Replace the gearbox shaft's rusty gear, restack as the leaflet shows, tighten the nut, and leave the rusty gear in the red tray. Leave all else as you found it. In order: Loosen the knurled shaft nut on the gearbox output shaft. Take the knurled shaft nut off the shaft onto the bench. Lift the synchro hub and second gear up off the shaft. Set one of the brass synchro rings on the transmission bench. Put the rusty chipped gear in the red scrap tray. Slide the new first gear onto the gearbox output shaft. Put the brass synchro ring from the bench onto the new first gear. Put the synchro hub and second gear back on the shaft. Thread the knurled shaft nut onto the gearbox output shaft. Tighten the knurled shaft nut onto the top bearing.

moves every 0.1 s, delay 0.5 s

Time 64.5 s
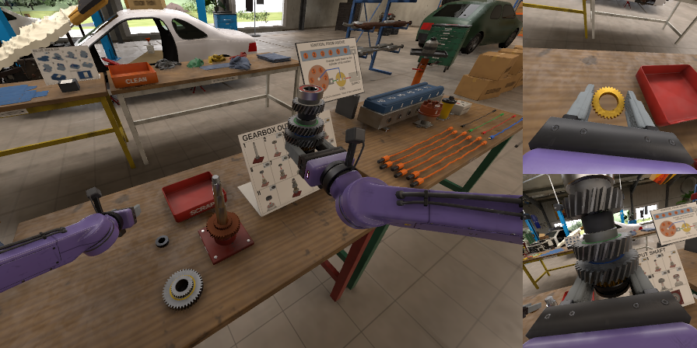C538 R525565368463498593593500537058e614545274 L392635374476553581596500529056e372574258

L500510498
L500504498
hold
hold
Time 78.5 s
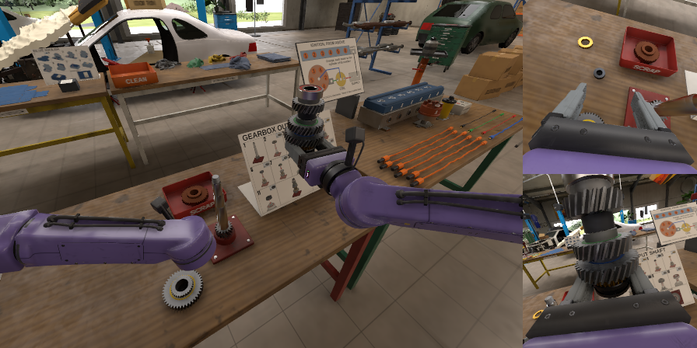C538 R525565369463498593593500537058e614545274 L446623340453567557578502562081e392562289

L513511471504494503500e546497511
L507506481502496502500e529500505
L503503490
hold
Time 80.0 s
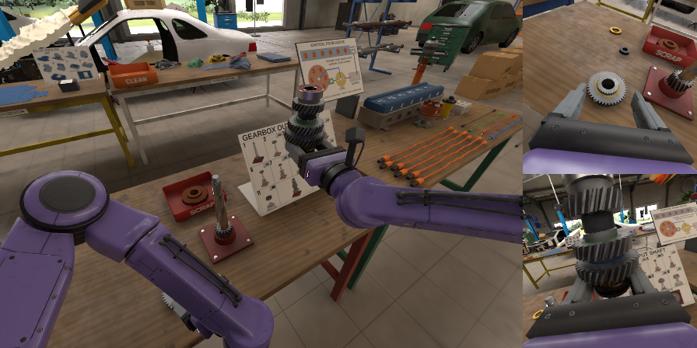C538 R525565368463498593593500537058e614545274 L460636313434553553562500578081e431559307

L487509506e489502500
L482513510501500500497e485504499
L477515514
L476517515
L478515514
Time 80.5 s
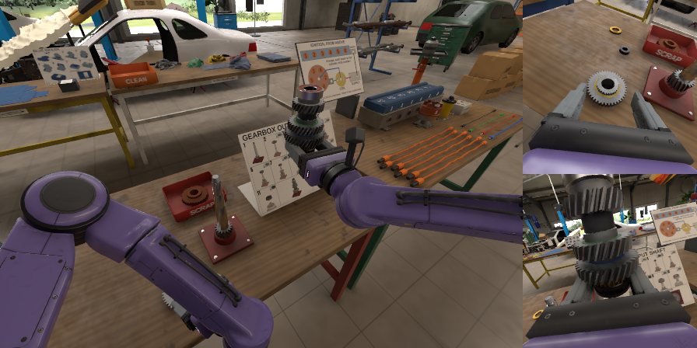C538 R525565369463498593593500537057e614545274 L460637314434553553562500578081e431560307

L482513511
L487509507
L491505504
L495502501
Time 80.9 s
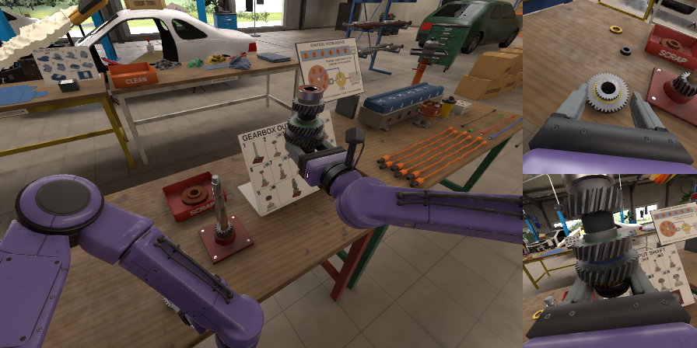C538 R525565368463498593593500537057e614545274 L455641317434553553562500578075e427561307

hold
hold
hold
L500499498500500500460
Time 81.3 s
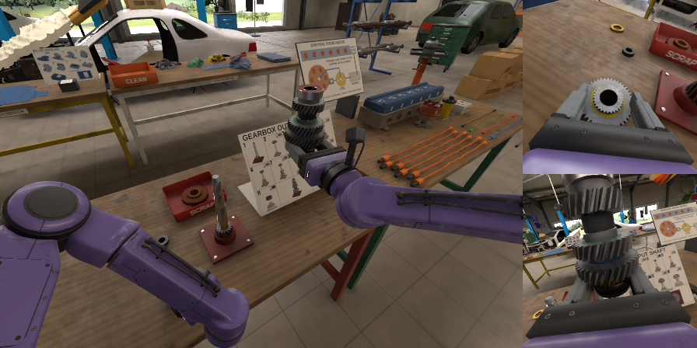C538 R525565368463498593593500537058e614545274 L449646322434553553562500578075e421564306

L500499498500500500460
L500499498500500500460
L499499498500500500490
L499497498500500500490
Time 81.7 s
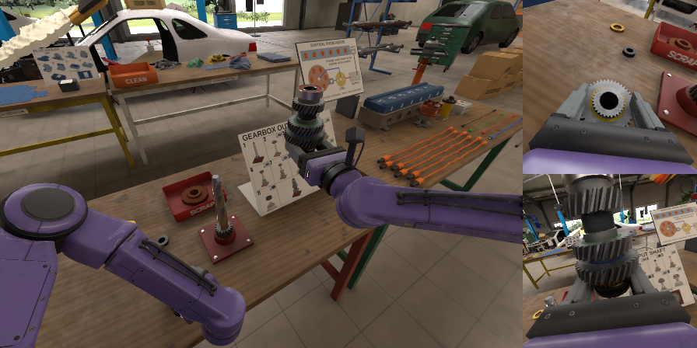C538 R525565369463498593593500537058e614545274 L448646323434553553562500578075e420564305

L499494498500500500490
L500487498
L500477498
L502466499501501500500
L504456501501502500500
L507448506501504500500
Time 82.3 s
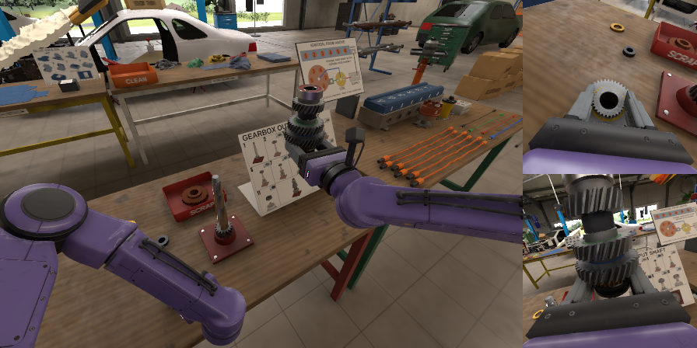C538 R525565368463498593593500537058e614545274 L448646322434553553562500578054e420564305

L510441511502506500500
L512436515502507501500
L513432517502509501500
L513430517501509501500
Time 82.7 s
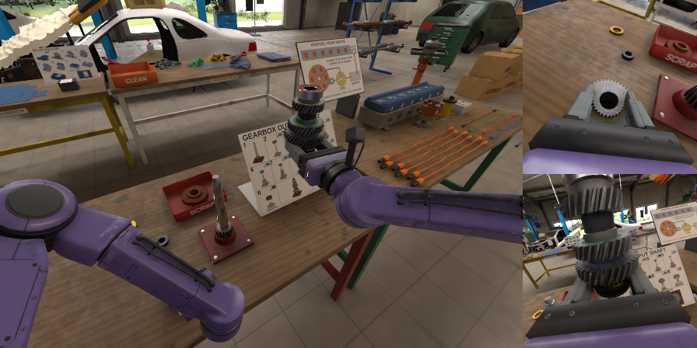C538 R525565368463498593593500537057e614545274 L448642322434554552562500578054e418561304

L513430516501511500500
L511430515501512500500
L510430513502512500500
L508431512502513501500
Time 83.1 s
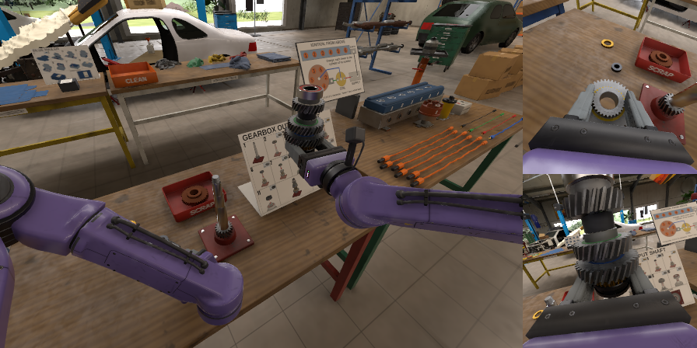C538 R525565368463498593593500537058e614545274 L450625326437554556567500574054e414549298

L508433512502514501500
L509439514502514501500
L511448518502512500500
L514461524501510500500
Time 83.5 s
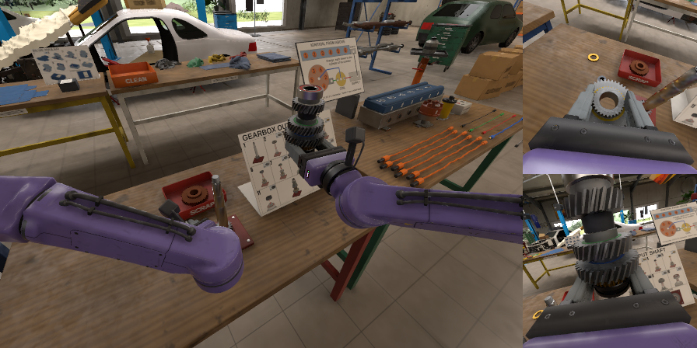C538 R525565368463498593593500537057e614545274 L454603333444554563575500566054e408540289

L518474531501509500500
L522487537501507500500
L525496541502506500500
L524502539501504500500
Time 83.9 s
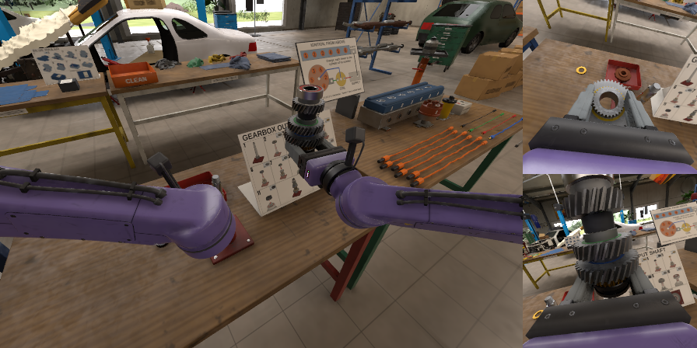C538 R525565368463498593593500537057e614545274 L457582338454554571584500554054e402535281

L522503534501504500500
L517502525
L512500516
L507498508502501500500
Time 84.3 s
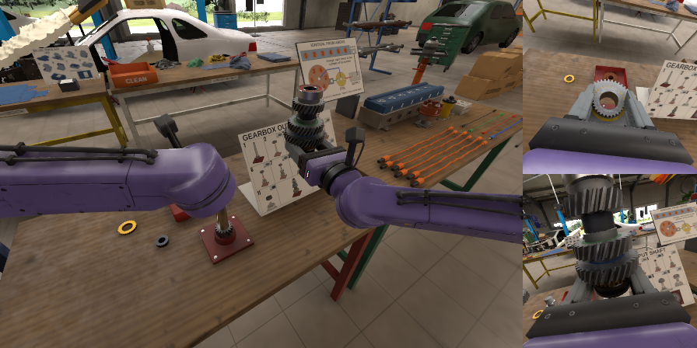C538 R525565368463498593593500537058e614545274 L462573348462554575589500545054e403535282

hold
hold
hold
hold
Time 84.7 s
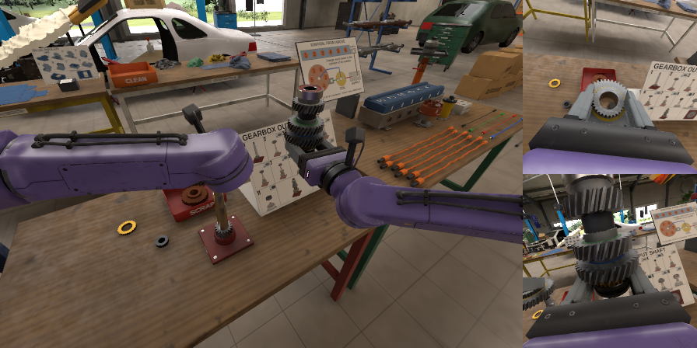C538 R525565368463498593593500537058e614545274 L469575361466554577591500541054e410538289

hold
L500496495
L500495494501500501500
hold
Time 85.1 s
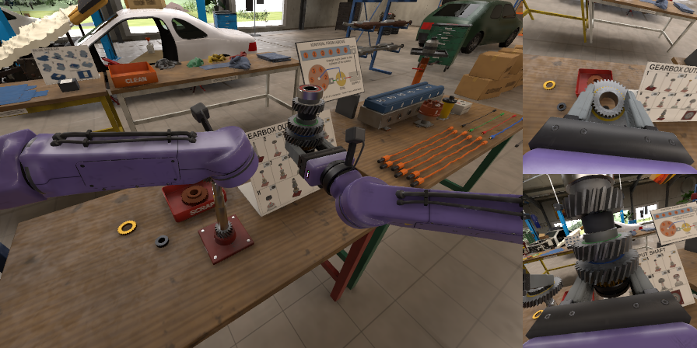C538 R525565368463498593593500537057e614545274 L471576365467553578592499540054e412539291

L500494494
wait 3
L500497495
L500499495
L500504495
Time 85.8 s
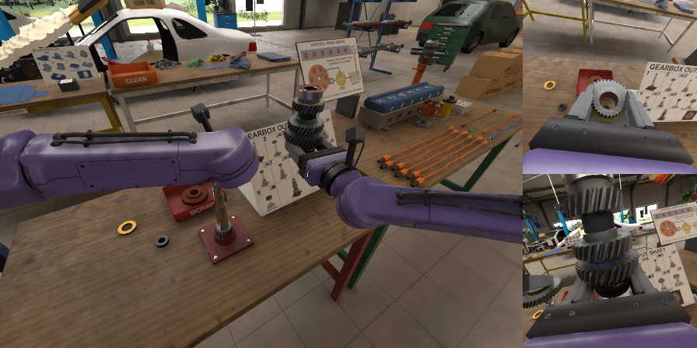C538 R525565368463498593593500537057e614545274 L471575364466553578592500540054e412538290

L500509495
L500518496
L500526496
L500536496
L501542495
L501547495
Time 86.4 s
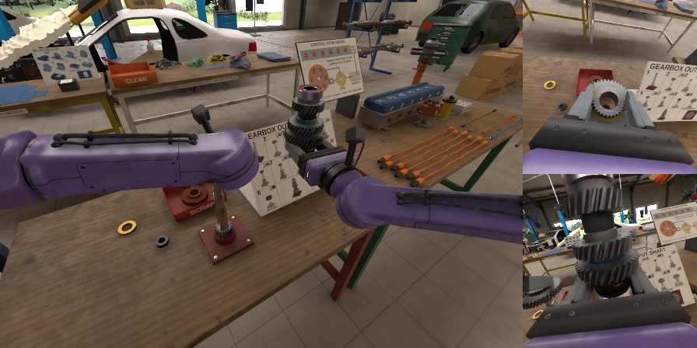C538 R525565368463498593593500537057e614545274 L471576364466553578592500540054e412539291

L500549495
L500549495
L500549496
L500549496
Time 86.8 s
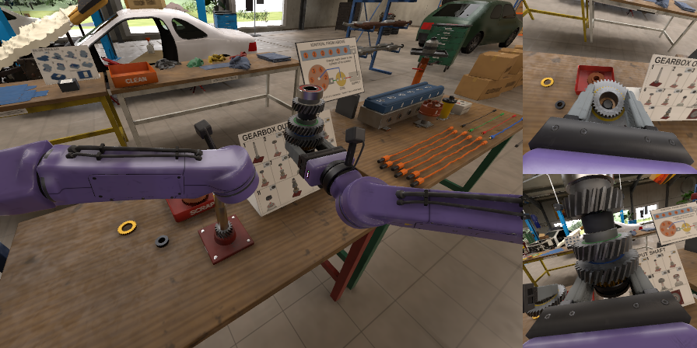C538 R525565368463498593593500537057e614545274 L471585364466553578592500540054e412542293

L500548496
L500545496
L500539496
L501531496
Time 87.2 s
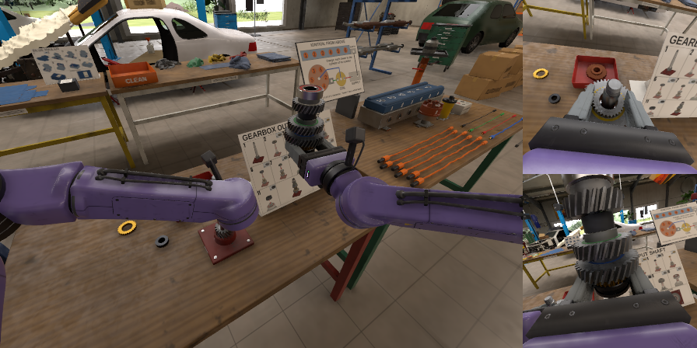C538 R525565368463498593593500537057e614545274 L471602364466553578592500540054e413548297

L500523496
L500514496
L500507496
hold
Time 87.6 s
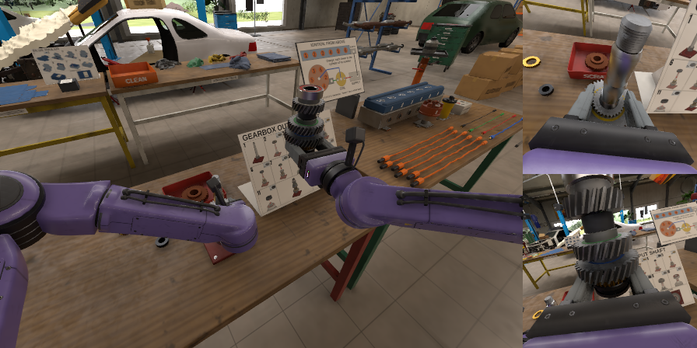C538 R525565368463498593593500537057e614545274 L471619364466553578592500540054e416556301

hold
hold
hold
hold
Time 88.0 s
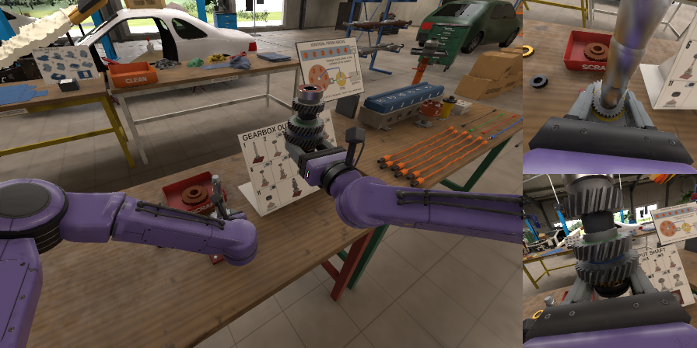C538 R525565368463498593593500537057e614545274 L471630364466553578592500540054e418561303

hold
L500496497
hold
hold
L500498498500500500520
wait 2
L499499497
L499499497
L501496493
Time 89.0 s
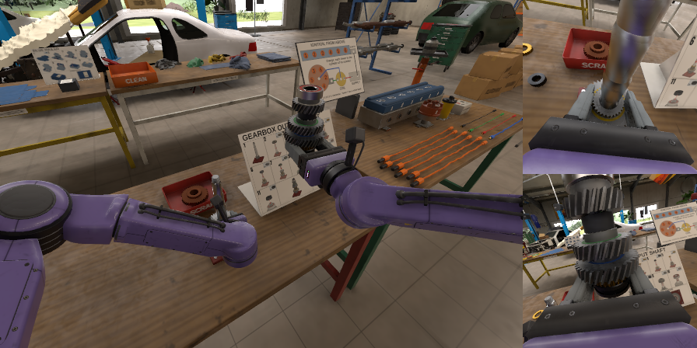C538 R525565368463498593593500537057e614545274 L471631364466553578592500540054e418562304

L503491487
L508484476
L510478468
L504478465501501500500
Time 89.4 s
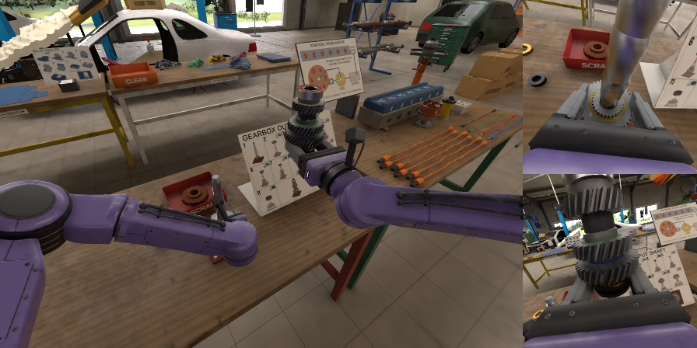C538 R525565369463498593593500537057e614545274 L471631365466553578592500540074e418562304

L493482469501501500503
L475491479
L459499489500501500500
L446506497500502500500
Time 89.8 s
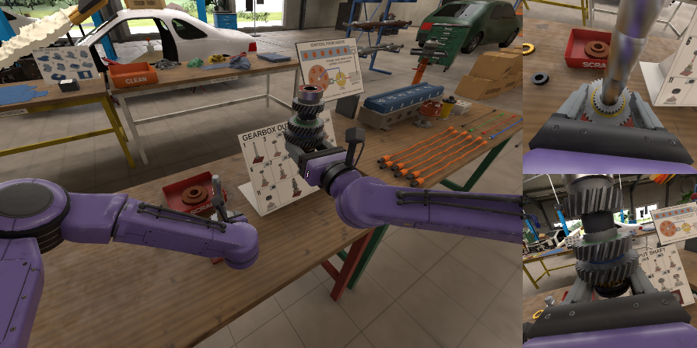C538 R525565369463498593593500537057e614545274 L472629362466553578592500540074e418560304

L438510501500503500500
L434512503
L433513504500503500503
L433514504
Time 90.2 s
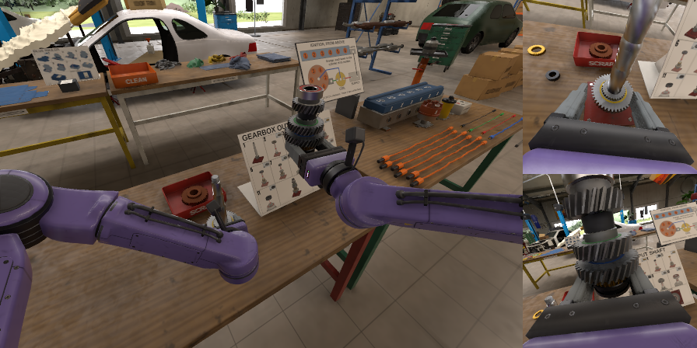C538 R525565369463498593593500537057e614545274 L472623352467553578592500539077e415555301

L433514505501503500500
L433513505
L433513505501503500500
L433513504
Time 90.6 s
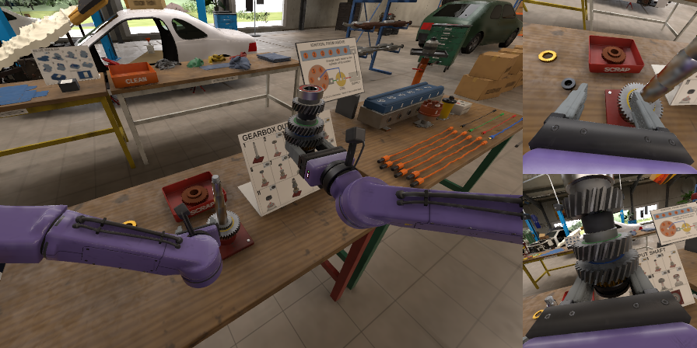C538 R525565368463498593593500537057e614545274 L453626353469553579593500536077e398557292

L433514504500503500503
L435513504
L438512504501502500500
L446511503501502500500
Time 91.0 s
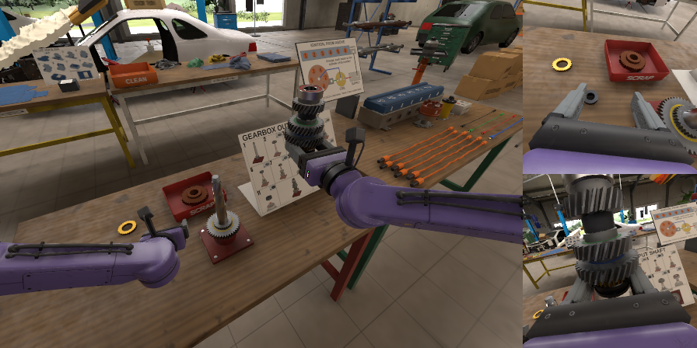C538 R525565368463498593593500537057e614545274 L431631355472553580594500533080e380565275

L455509502501502500500
L467505501
L478502500
L488500499
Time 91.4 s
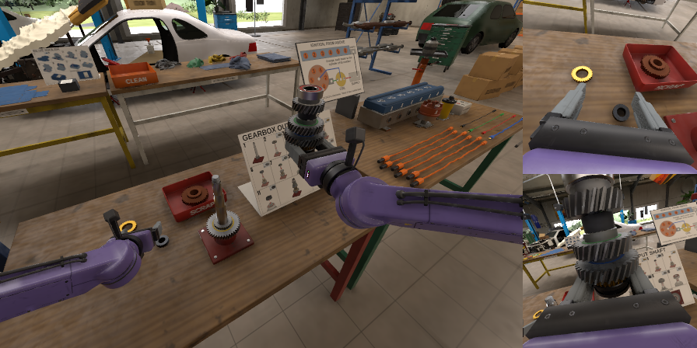C538 R525565369463498593593500537057e614545274 L410636357474553581595500530083e371575255

hold
hold
hold
hold
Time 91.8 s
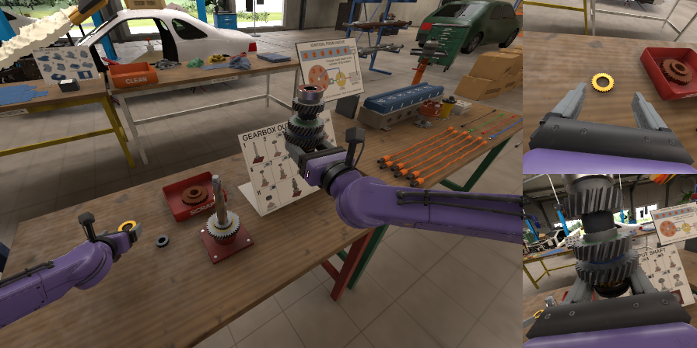C538 R525565369463498593593500537057e614545274 L394640359476553581596500528083e369582244

hold
L500499499
hold
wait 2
L499501501500500500497
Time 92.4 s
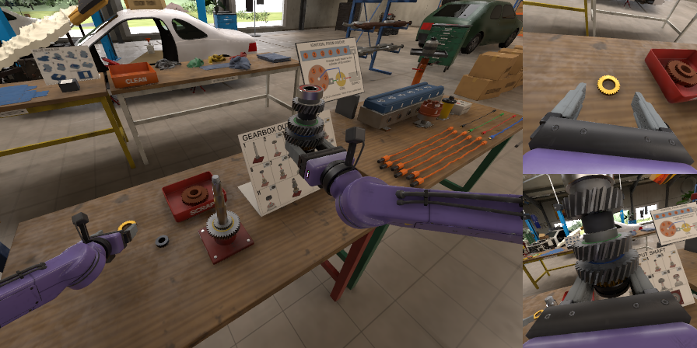C538 R525565369463498593593500537057e614545274 L391640359476553581596500528083e369583243

L497503506
L495508513
L494512520500501500495
L492516524
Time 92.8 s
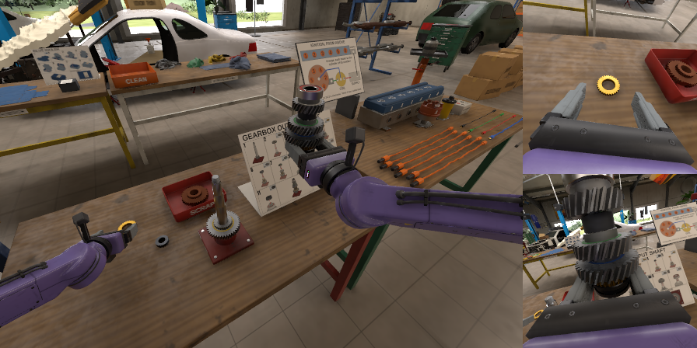C538 R525565368463498593593500537057e614545274 L391640359476553581596500528083e369583243

L492517525
L493515523
L494513519
L496508513
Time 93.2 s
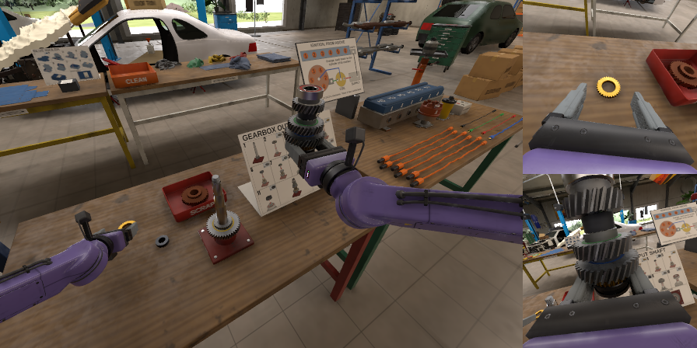C538 R525565368463498593593500537057e614545274 L390642362476553581596500528075e369581246

L497505508
hold
L499500500
hold
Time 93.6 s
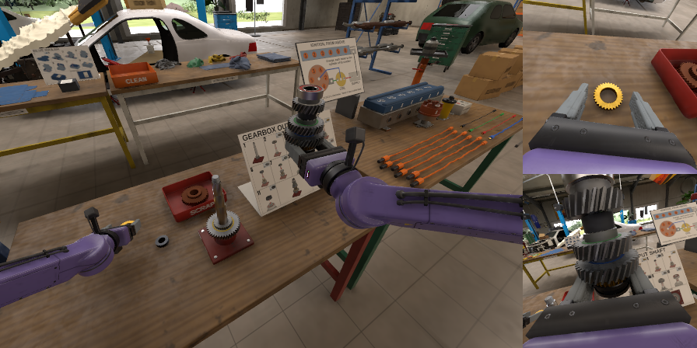C538 R525565368463498593593500537057e614545274 L388648371477553581596500528075e372575258

hold
hold
L499498498501500500460
L499498498501500500460
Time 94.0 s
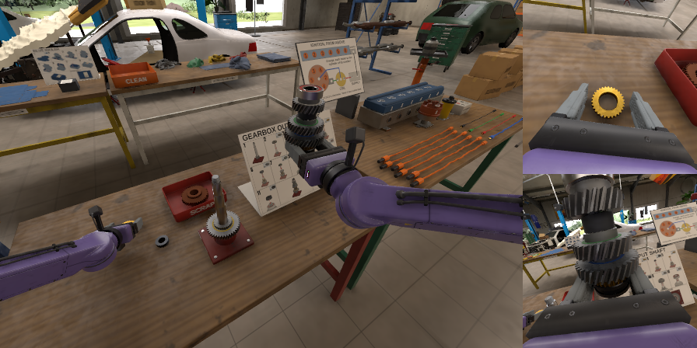C538 R525565368463498593593500537057e614545274 L387650374477553581596500528075e374574264

L499498498500500500460
L500499498500500500490
L500497498500500500490
L500493498500500500490
L500486498
L501477498
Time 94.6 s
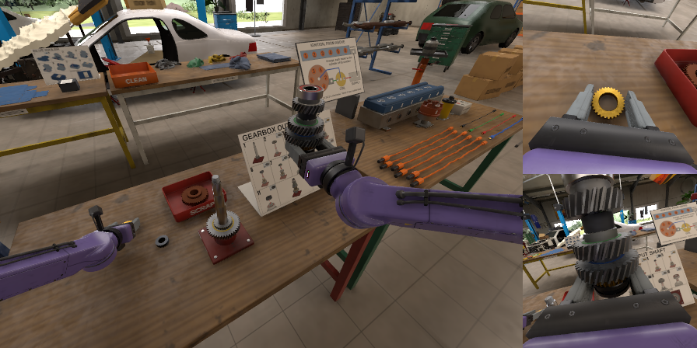C538 R525565369463498593593500537057e614545274 L387650374477553582596500528056e374574264

L506469497501499500500
L513461496
L523455495
L533451494500498500500
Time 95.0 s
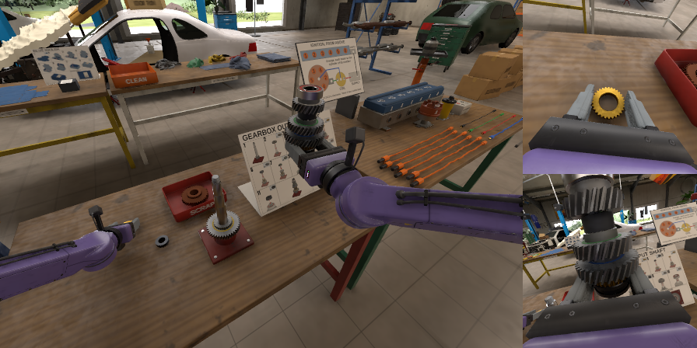C538 R525565368463498593593500537057e614545274 L387650374477553581596500528056e374574264

L541448493500498500500
L547446492500497500500
L550445492
L551445492501497500500
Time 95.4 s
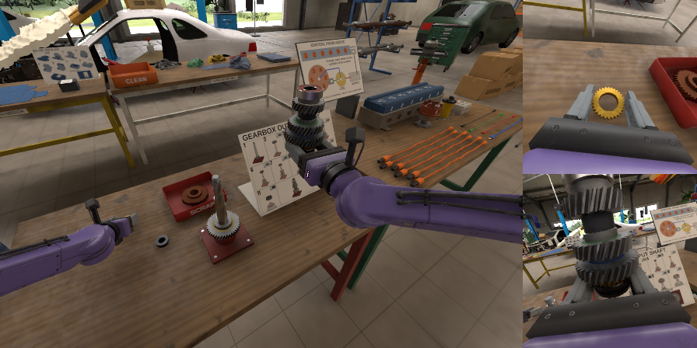C538 R525565369463498593593500537057e614545274 L388642374476553581596500528056e373573261

L551445492
L551445492501497500500
L551445492e522465522
L551445491500498500500e525464522
